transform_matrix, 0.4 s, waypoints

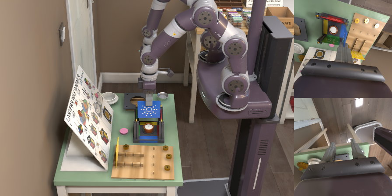R 346 -347 103, 0 0 -100, -100 9 0, 48. L 394 119 214, -1 0 -100, 5 100 0, 2. Base. Camera 552 1551 1213, -9 -82 -56, -100 9 1
right matrix: -0.089 -0.996 -0.002 0.346 -0.996 0.089 0.002 -0.347 -0.002 0.003 -1.000 0.103; gripper: 0.048
left matrix: -0.999 0.051 -0.007 0.394 0.051 0.999 0.001 0.119 0.007 0.001 -1.000 0.214; gripper: 0.002
base: 0.000 0.000 0.000

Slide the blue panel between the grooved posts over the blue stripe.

right matrix: -0.087 -0.996 -0.001 0.346 -0.996 0.087 0.001 -0.348 -0.001 0.001 -1.000 0.103
left matrix: -0.995 0.095 -0.008 0.394 0.095 0.995 0.001 0.118 0.008 0.000 -1.000 0.198; gripper: 0.000
base: 0.000 0.000 0.001
